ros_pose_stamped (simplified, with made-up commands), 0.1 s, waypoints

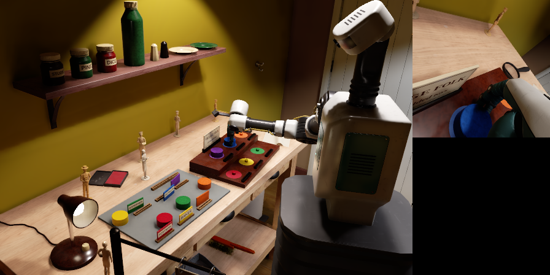R 390 -669 958, 2 -1 -100, 21 -98 1, 47, tips 16 15 124, 24 78 126, 6 76 125, -10 43 56, -22 42 51. Base. Camera 190 878 1684, 18 -89 -42, -98 -21 2
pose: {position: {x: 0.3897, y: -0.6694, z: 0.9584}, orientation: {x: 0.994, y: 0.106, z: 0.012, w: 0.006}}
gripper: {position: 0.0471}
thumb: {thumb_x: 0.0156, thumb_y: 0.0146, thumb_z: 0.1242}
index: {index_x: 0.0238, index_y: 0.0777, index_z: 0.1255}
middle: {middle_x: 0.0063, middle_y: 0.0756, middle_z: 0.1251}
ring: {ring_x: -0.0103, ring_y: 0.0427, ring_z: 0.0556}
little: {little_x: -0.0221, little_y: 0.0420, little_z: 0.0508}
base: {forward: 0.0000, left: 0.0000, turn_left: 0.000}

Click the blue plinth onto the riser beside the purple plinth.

pose: {position: {x: 0.3887, y: -0.6693, z: 0.9478}, orientation: {x: 0.994, y: 0.110, z: 0.011, w: 0.006}}
gripper: {position: 0.0327}
thumb: {thumb_x: 0.0186, thumb_y: 0.0471, thumb_z: 0.1165}
index: {index_x: 0.0226, index_y: 0.0598, index_z: 0.1224}
middle: {middle_x: 0.0063, middle_y: 0.0631, middle_z: 0.1218}
ring: {ring_x: -0.0105, ring_y: 0.0430, ring_z: 0.0552}
little: {little_x: -0.0217, little_y: 0.0420, little_z: 0.0509}
base: {forward: 0.0000, left: 0.0003, turn_left: 0.000}
